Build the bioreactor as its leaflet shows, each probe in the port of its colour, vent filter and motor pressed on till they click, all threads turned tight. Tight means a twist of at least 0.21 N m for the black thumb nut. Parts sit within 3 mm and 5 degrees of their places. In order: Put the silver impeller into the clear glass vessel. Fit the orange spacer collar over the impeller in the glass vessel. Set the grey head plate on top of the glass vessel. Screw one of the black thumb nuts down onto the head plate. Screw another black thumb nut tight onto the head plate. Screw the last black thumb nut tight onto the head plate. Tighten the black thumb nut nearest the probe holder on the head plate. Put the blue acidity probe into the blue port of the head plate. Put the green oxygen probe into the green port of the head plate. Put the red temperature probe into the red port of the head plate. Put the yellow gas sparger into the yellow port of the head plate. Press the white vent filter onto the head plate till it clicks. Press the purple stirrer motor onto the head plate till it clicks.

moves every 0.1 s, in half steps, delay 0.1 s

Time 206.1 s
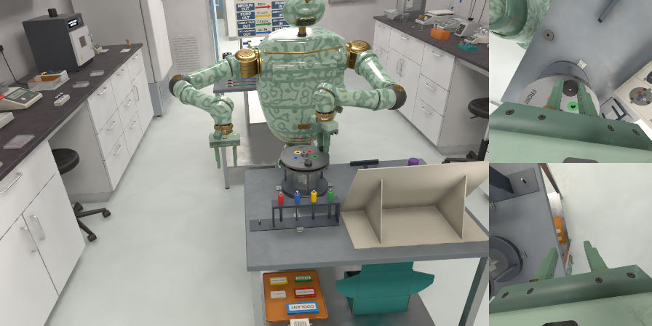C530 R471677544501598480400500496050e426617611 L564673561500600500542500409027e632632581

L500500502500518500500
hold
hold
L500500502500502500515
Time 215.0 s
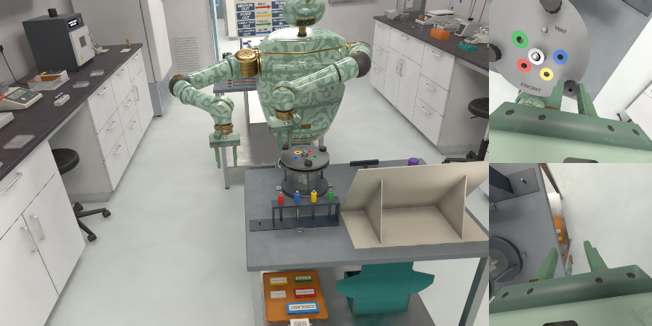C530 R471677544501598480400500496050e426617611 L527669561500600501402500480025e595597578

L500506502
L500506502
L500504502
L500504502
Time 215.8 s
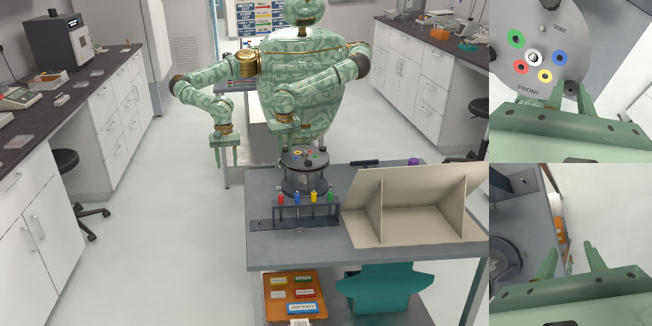C530 R471677544501598480400500496050e426617611 L527672561500600500402500480025e595599578

L500504502
L502504502
L502506502
hold
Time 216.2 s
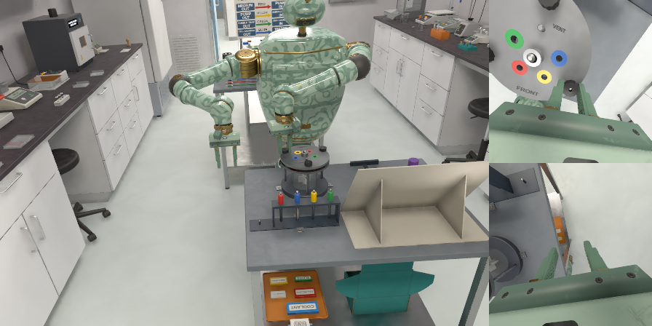C530 R471677544501598480400500496050e426617611 L527673561500600500402500480025e595599578

hold
L502508502500546500500
L502508502500592500500
L502508502500606498500
L502508502500608498500
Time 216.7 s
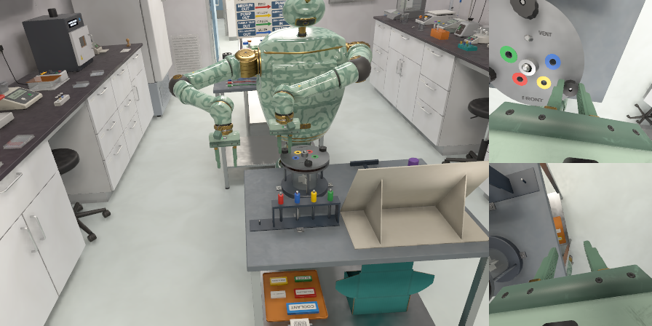C530 R471677544501598480400500496050e426617611 L527673561499600500401499514025e596602577

L502508504500608498500
L502508504500608498500
L502508504500610498500
L502508504500610498500
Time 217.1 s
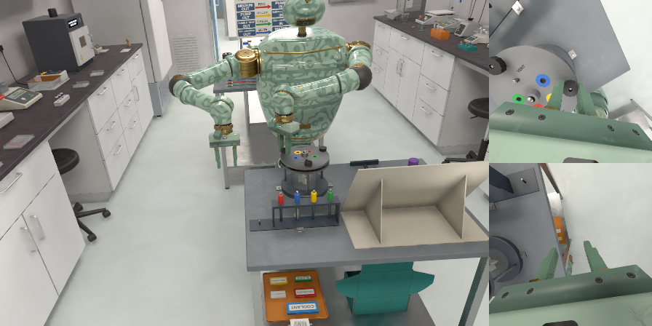C530 R471677544501598480400500496050e426617611 L527672561499600500442499582025e597609577

L502508504500608498500
L502508504500608498500
L502508504500608498500
L502508504500610498500
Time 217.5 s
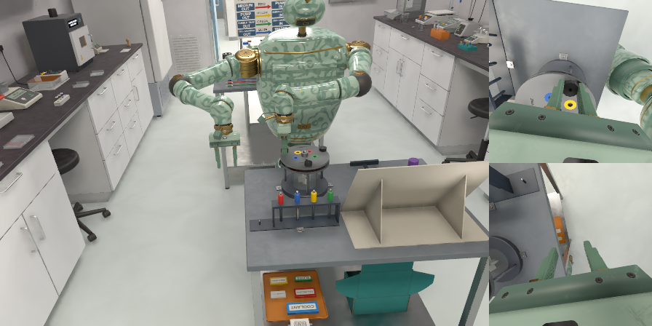C530 R471677544501598480400500496050e426617611 L527672560499600500521500598025e598616577

L502510504500610498500
L502510506500608498500
L502510506500608498500
L502510506502610498500
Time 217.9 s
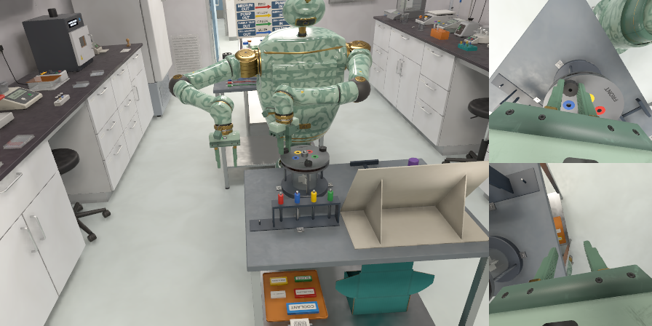C530 R471677544501598480400500496050e426617611 L527672560499600500586501551025e597621578

L502510506502610498500
L502510506502608498500
L502510506502608498500e494536512
L502510506502610498500e491536514
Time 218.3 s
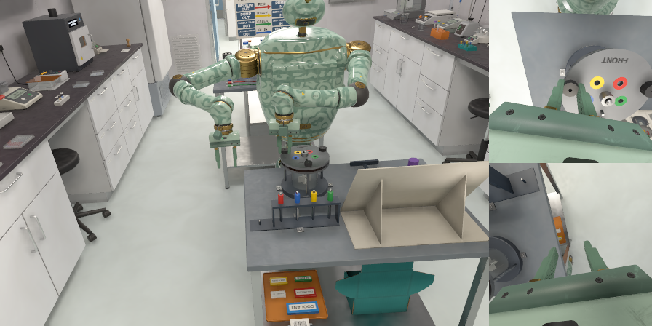C530 R471677544501598480400500496050e426617611 L527672560499600500596501472025e597627579

L502510506502610498500e491532514
L502510506502608498500e491530514
L502510508502608498500e491530514
L502510508502602498500
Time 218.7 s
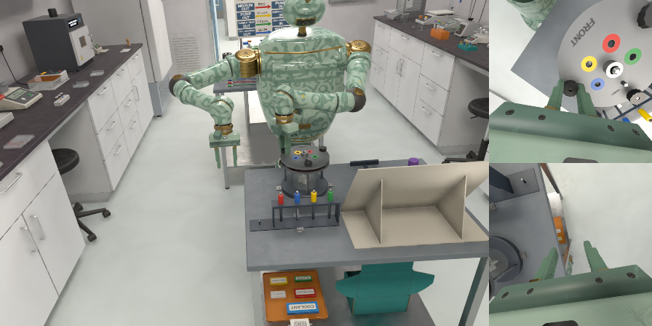C530 R471677544501598480400500496050e426617611 L527672560499600500545500411025e595633582

L502510508502564498500
hold
hold
L502510508502502498500
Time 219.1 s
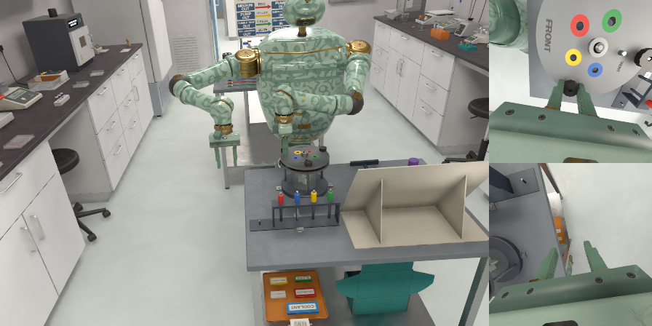C530 R471677544501598480400500496050e426617611 L527672560499600500498500400025e594636583

hold
L500498502500500500500
hold
hold
hold
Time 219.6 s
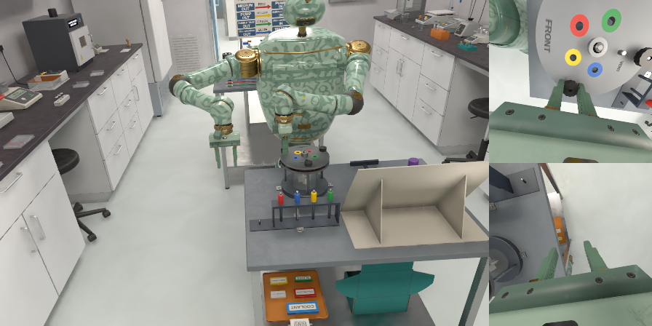C530 R471677544501598480400500496050e426617611 L527672560499600499498499400025e594636583

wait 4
L500498502500500500513
hold
hold
hold
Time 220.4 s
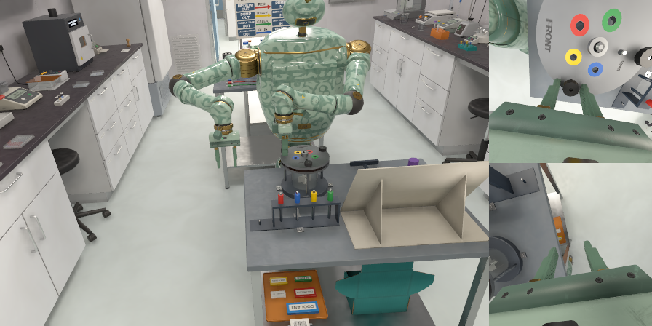C530 R471677544501598480400500496050e426617611 L527672560499600499498499400038e594635583

hold
L502504502502472500500
L502508504502426500500
L502506504500398500500
L500500502498392500500
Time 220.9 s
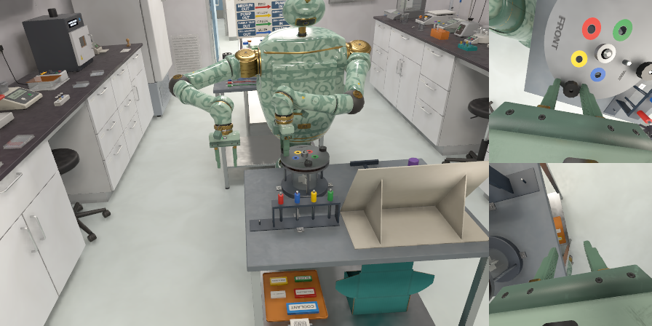C530 R471677544501598480400500496050e426617611 L527673561500600501524501403038e594634582

L500496502500390500500
L500496500500390500500
L500496500500390500500
L500496500500390500500
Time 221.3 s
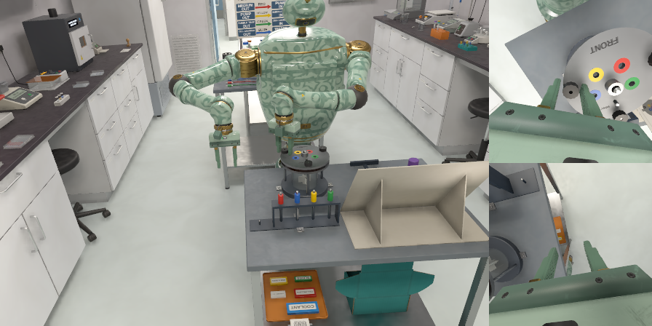C530 R471677544501598480400500496050e426617611 L527673561500600500588500453038e596628580

L500498500500390500500
L500498500498390500500
L500498500498390500500e502478494
L500498500500390500500
